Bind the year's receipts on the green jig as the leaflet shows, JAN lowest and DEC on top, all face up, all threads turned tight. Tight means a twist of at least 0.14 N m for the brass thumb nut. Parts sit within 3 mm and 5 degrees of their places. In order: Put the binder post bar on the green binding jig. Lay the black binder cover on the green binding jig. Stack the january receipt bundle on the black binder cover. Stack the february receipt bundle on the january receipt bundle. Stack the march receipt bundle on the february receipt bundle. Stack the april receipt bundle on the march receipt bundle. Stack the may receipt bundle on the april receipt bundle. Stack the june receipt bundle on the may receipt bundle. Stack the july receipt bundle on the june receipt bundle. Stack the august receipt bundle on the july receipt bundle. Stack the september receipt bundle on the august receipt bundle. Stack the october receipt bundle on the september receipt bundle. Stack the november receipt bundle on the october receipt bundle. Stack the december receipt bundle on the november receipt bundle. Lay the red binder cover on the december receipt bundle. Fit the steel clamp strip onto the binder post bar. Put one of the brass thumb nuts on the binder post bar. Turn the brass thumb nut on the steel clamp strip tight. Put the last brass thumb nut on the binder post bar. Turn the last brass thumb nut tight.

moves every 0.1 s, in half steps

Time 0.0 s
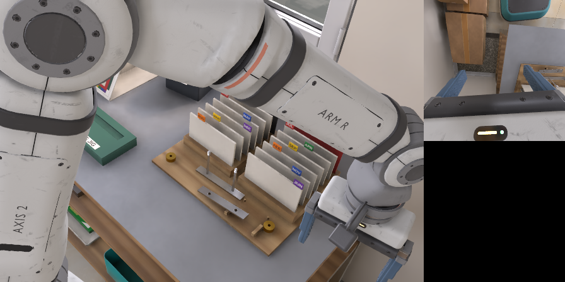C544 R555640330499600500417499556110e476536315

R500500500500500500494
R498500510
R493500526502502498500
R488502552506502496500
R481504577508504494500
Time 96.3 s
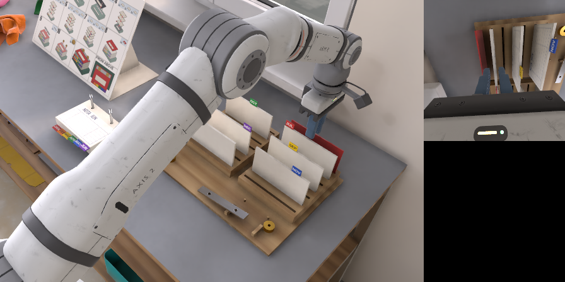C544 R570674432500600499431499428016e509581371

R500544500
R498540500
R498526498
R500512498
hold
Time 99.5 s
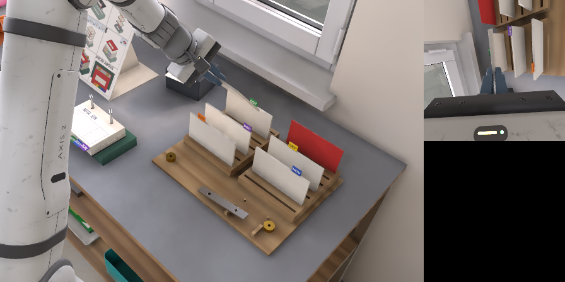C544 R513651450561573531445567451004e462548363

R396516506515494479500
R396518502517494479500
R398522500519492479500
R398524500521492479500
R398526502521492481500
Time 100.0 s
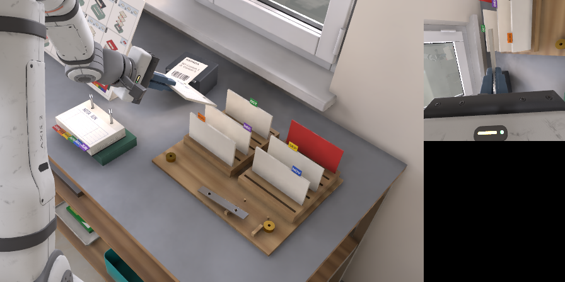C544 R485657451571553547463584461004e447550368

R398530502521492481500
R398530500523490481500
R398528498525490481500
R398526496525492481500
R398526494525492481500
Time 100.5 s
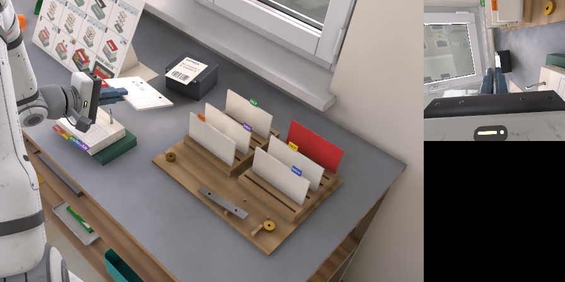C544 R457664451573528562482596479004e427561378

R396524492525490481500
R398524490523490481500
R404524490521492481500
R416526489519494483500
R440526492516494489500
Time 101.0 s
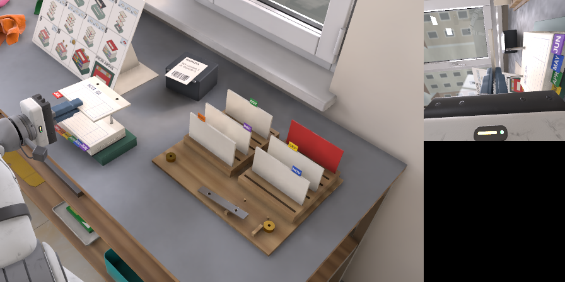C544 R432671448571503571499600498004e405579383

R464526495510496494500
R484522499
R494518500
R500510500
hold
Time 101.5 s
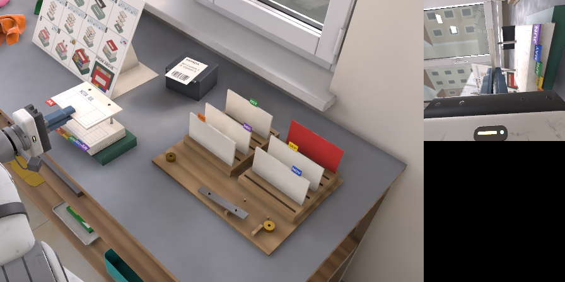C544 R428676448570499571500600501004e400586385

hold
hold
R500508500
R500516500500500498500
R500520500
R502522500
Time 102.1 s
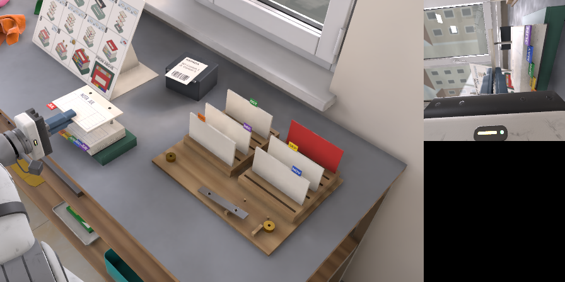C544 R428679448570499571501600500004e399589386

R502520500
R500518500
hold
hold
R500500500
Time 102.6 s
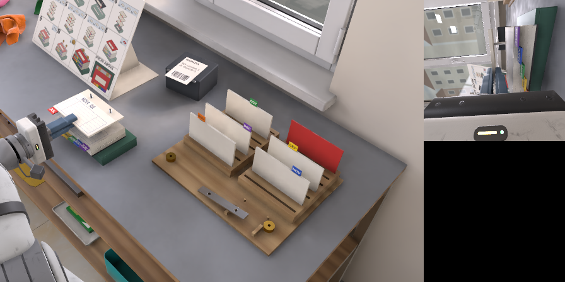C544 R429682448570499571501600500004e398592387

hold
hold
hold
R500502500498500504500
R500504500492500508500
R500508500488500510500
